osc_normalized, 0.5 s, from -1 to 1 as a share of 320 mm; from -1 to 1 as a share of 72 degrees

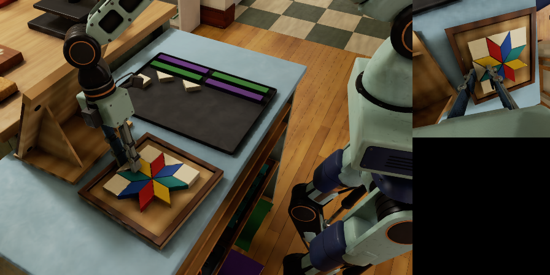R 564 151 49, -19 7 -98, -92 34 21, 31. Base. Camera 253 678 689, 17 -70 -70, -97 -23 0

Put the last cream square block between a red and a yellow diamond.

[-0.004, 0.002, 0.000, 0.000, 0.000, -0.007, 0.33, 0.000, 0.000, 0.000]
